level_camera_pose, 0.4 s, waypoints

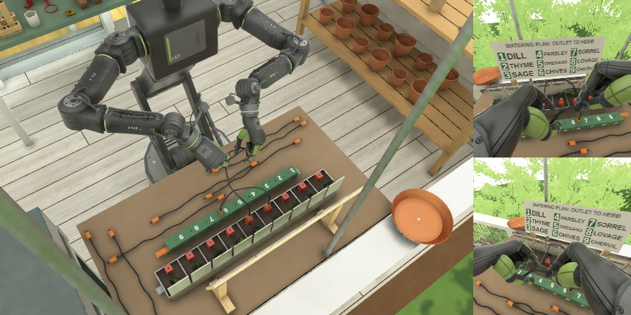R 3 1120 702, 47 82 33, 60 -2 -80, 0, tips 8 48 123, 18 42 122, 6 46 63, -10 43 56, -22 42 51. L 47 1152 729, -41 82 -40, -70 0 72, 14, tips 15 -26 125, 16 -68 126, 6 -44 74, -10 -41 66, -21 -39 60. Base. Camera 2206, 2 85 53, 100 -3 0
R501780425547582533560498420000t500500500i500500500m500500500r500500500l500500500 L512788432459582460430500572014t500500500i500500500m500500500r500500500l500500500 B500500500

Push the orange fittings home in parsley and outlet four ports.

Rt512539477i508467476m500500499 L516782436459582460430500572014t501500499l500500499
